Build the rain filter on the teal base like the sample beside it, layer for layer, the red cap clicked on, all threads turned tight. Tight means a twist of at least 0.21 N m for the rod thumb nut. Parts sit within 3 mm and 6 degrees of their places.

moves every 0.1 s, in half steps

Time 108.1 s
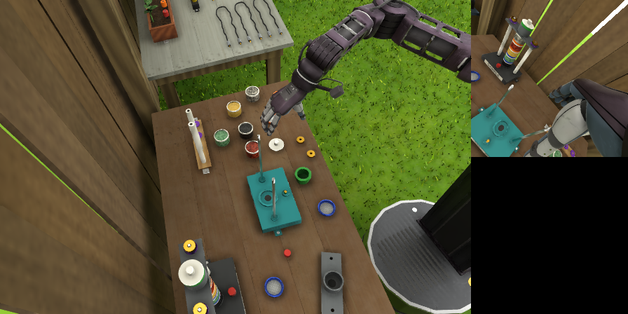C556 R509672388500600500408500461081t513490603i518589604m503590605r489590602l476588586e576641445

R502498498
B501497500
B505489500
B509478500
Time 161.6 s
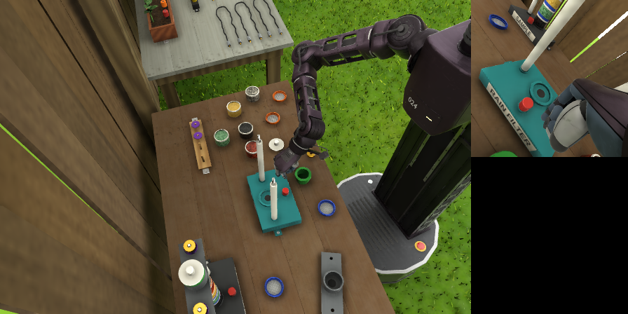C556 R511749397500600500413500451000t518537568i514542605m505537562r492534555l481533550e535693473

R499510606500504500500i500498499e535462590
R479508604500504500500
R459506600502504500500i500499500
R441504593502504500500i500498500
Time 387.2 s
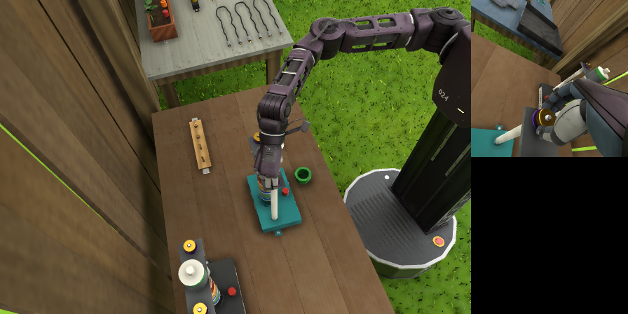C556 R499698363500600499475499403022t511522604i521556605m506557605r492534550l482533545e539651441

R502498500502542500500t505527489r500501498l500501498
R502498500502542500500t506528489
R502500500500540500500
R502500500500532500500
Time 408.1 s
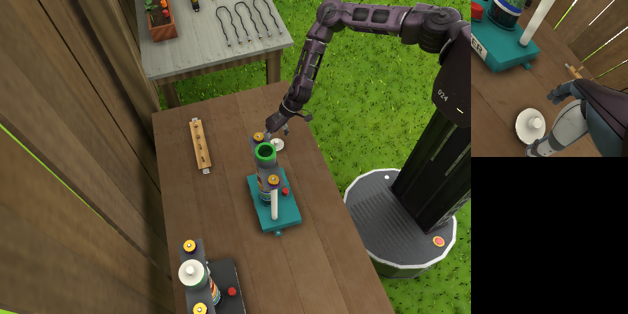C556 R506758441500600501409500459072t513497604i520582605m505582605r492534556l482533550e555670492

R502524500
R502524500t500511500i500489500m500488500
R502516498t500511500i500489500m500488500
R500512498t500501500i500499500m500499500
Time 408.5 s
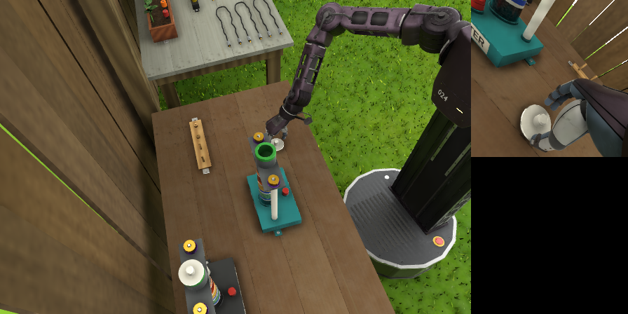C556 R506763441500600501409500459044t513510605i520568606m505567605r492534555l482533550e555673491

R500510498t500506499i500497499m500498499r500500499l500500499
R502508500t500503500i500495500m500496500r499500500l500500501
R502504500i500495500m500495500l500500501
Rt500504500i500496500m500496500
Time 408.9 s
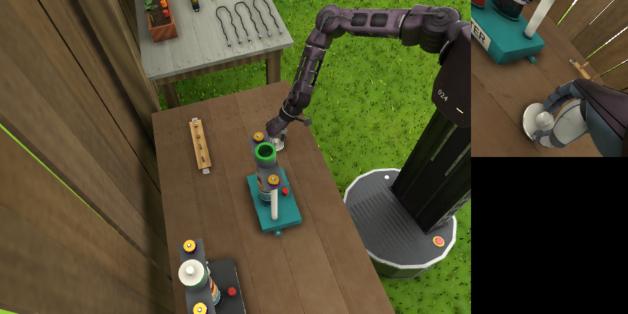C556 R506765441500600501409500459035t513515605i520562605m505563605r491534555l482533550e555674490

Rt500504500l500500499
Rt500502500m500499500l500500499
Rt500503500i500497500m500498500
Rt500504500i500495500m500495500
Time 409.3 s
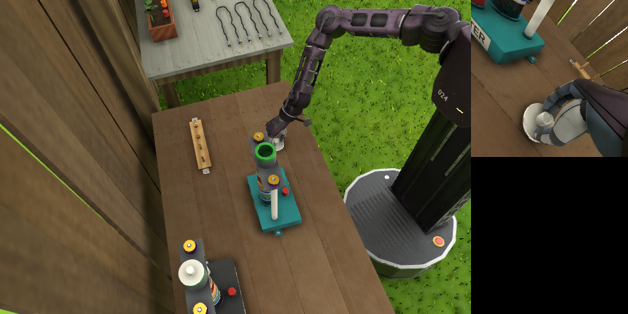C556 R506765441500600501409500459030t513518605i520561605m505561605r491534555l482533550e555674490

Rt500505500
Rt500505500i500495500m500495500
Rt500504500i500495500m500495500
Rt500504500i500495500
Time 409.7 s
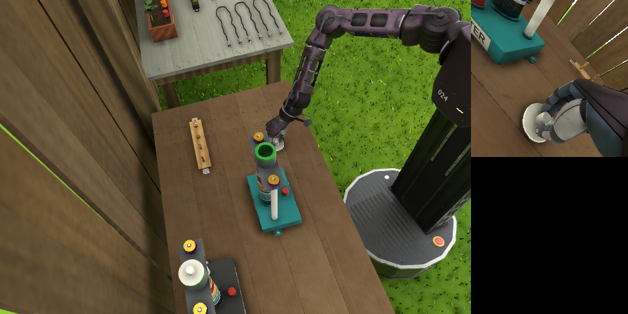C556 R506765441500600501409500459018t513524605i520554605m505555605r491534555l482533550e555674490

Rt500504500i500495500m500495500
Rt500505500i500495500m500495500
Rt500499500i500500499m500495500
Rt500504499i499498499m500499499
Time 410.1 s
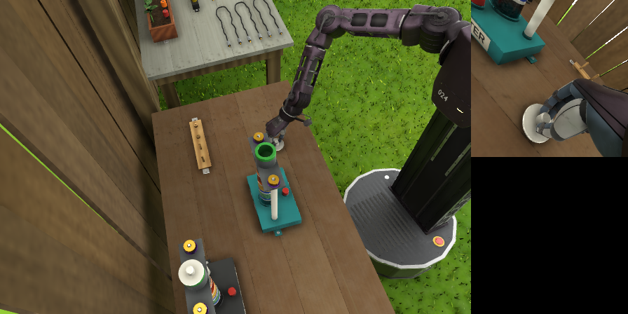C556 R505765441500600501409500459013t513525605i520551606m505551606r491534555l482533550e555674490

Rt500509497i499496498m500498498r500500499
R502498498t501512496i499495499r500500497l501500498
R502484498t501510497m500497499
R502464496
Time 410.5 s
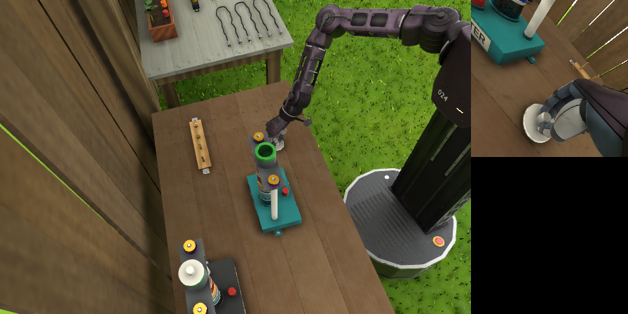C556 R506764441500600501409500459012t513527604i520551606m506551605r491534553l482533548e555674491

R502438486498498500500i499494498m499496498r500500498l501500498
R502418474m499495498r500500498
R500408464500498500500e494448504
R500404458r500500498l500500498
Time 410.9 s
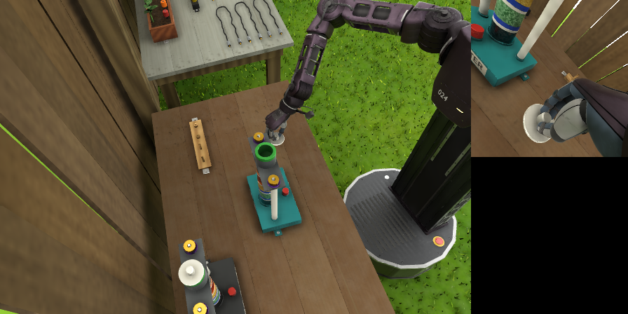C556 R505748437500600500409500458011t513527604i520551605m505551605r491534551l483533546e555665493

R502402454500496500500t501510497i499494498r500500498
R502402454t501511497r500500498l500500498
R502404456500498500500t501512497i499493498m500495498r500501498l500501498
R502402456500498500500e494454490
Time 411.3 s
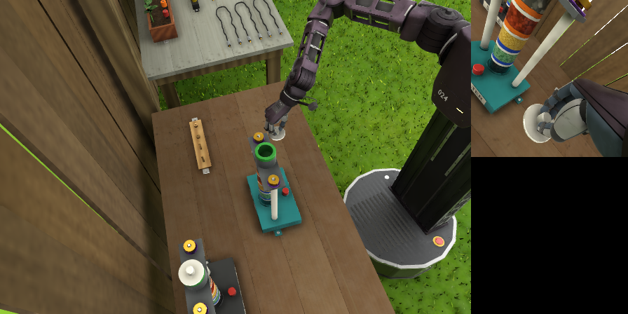C556 R505728427500600500410500456011t513527604i520551605m505551605r492534549l482533544e554656493

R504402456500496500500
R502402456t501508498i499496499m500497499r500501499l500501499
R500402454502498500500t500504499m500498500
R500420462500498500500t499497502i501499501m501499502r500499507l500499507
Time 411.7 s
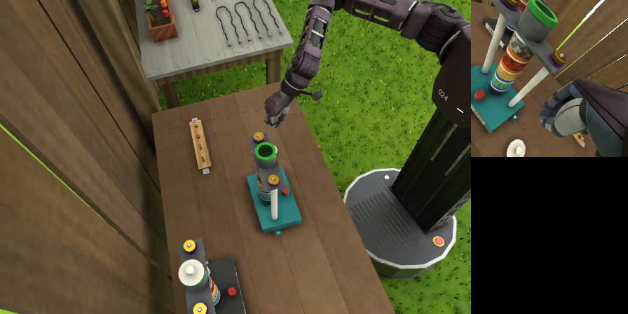C556 R505707418500600500411500455000t513537602i519545604m505546603r492535548l482535543e552647489

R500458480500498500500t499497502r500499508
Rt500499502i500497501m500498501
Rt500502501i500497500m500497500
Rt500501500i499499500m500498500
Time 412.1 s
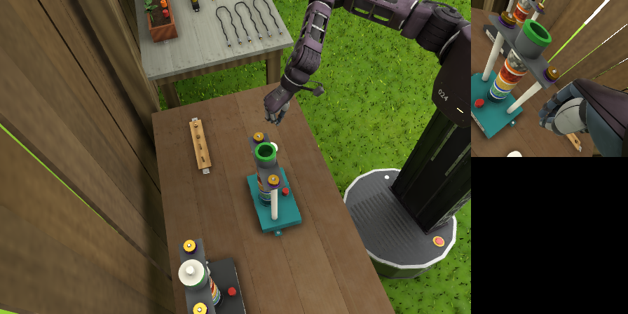C556 R505702416500600500411500454000t513535604i520544606m505544605r492534555l482533550e552644488

R502496498t500502499i499499499m500499499
R502484500t500497499i500505500m500505500
R502484502t500488500i501513501m500513500
R500508510t500483500i500514500m500516500
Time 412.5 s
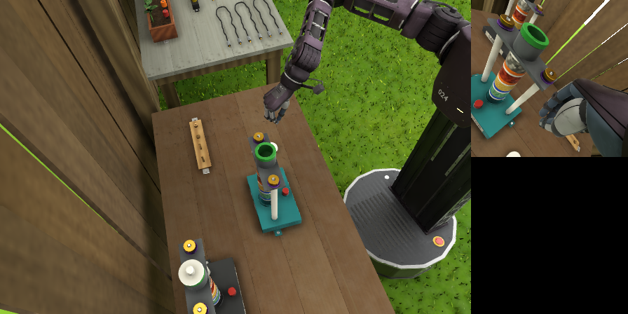C556 R505700416500600500411500454004t513532604i520548605m505548605r492534556l482533550e552644489

R498542516500502500500i500513500m500512500
R494570524
R494588528500502500500t500497500
R492594532500502500500i500501500
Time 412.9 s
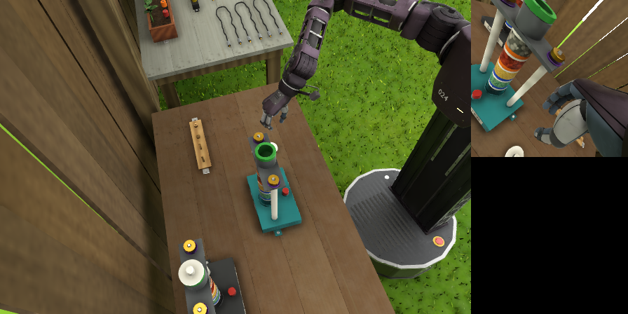C556 R504710420500600500411500454029t512519604i520560605m505560605r492534556l482533550e553650491

R492596532500504500500e500538504
R492596534e496532500
R494598534500502500500
R492598534500502500500
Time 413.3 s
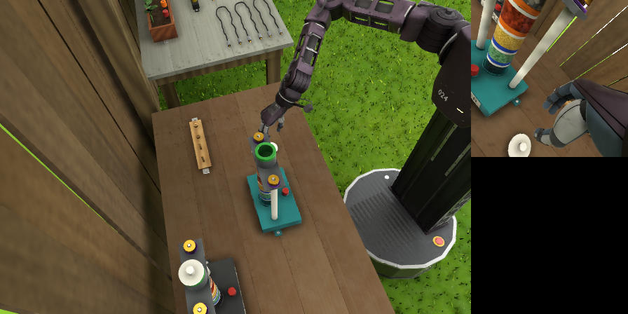C556 R502734428500600500410500456030t512518604i520561605m505560605r492534556l482533550e552658490

R492596534
R492590532500504502500
R494580528
R498560518
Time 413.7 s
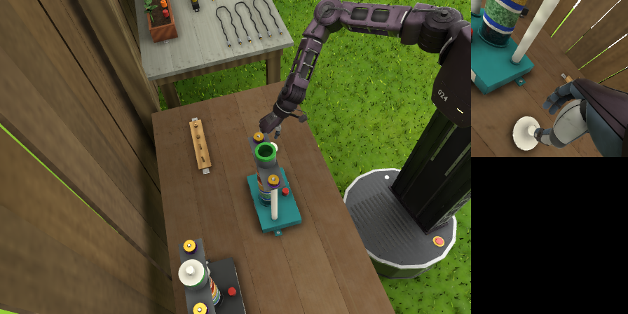C556 R500753435500600500409500458030t512518604i520561605m505560605r492534556l482533550e552668489

R500540510
hold
hold
R502498498
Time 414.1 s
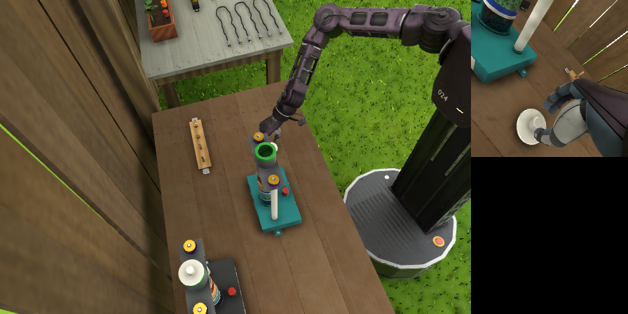C556 R500758437500600500409500458030t512518604i520561605m505560605r492534556l482533550e552672488

hold
R502504500
R500518500
R500528500
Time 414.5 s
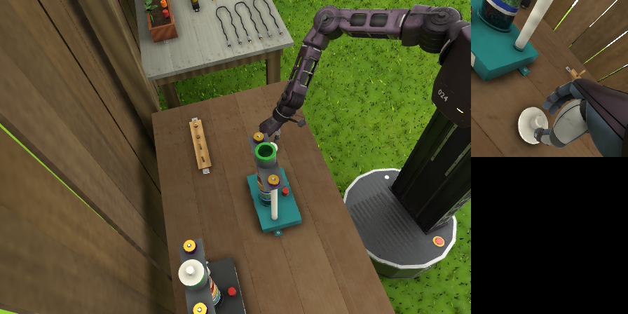C556 R499761437500600500409500458030t512518604i520561605m505560605r492534556l482533550e552673487

R502526500
R504520500
R502510498
R500504498
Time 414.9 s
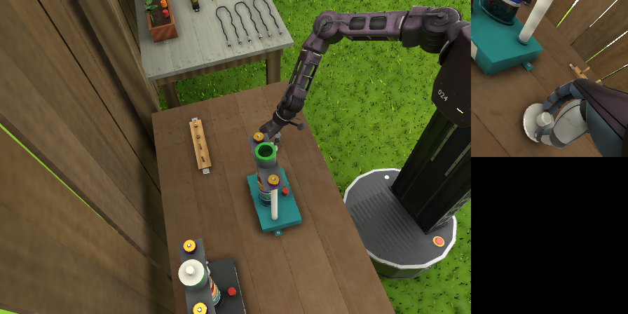C556 R499765437500600500409500458030t512518604i520561605m505560605r492534556l482533550e552676486

hold
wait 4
R504498500
hold
hold
